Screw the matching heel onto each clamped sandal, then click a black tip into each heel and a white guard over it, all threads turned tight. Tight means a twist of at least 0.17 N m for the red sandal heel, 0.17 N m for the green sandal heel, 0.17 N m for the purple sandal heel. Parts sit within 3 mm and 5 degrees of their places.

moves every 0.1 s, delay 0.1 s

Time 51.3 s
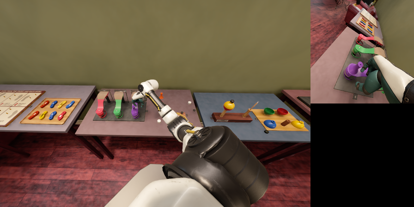C547 R467652390500600500402500521022t515520624i516570625m506544574r490540566l479539560e528616318 E456546

R477499485500487500500i500501500
R484499484500490500500
R492498490
hold
hold
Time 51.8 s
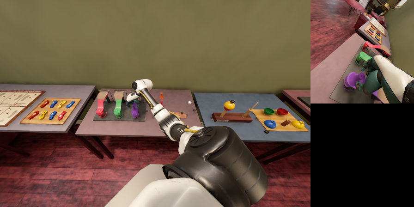C547 R459652387500600500400500503023t515520624i516573625m506544574r490540566l479539560e519614319 E456546

hold
hold
hold
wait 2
R501498500501500500500t500504500i499495500
R502497501501501500500
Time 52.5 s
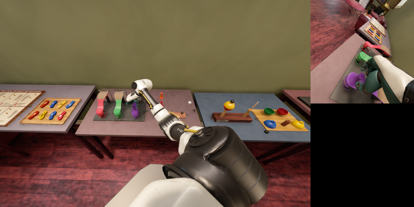C547 R459652387500600499400500503023t515520624i516573625m506544574r490540566l479539560e519614319 E456546

Rt500504500i500495500
Rt500503500i500494500
Rt500503500
Rt500503500i500495500
Rt500503500i501494500
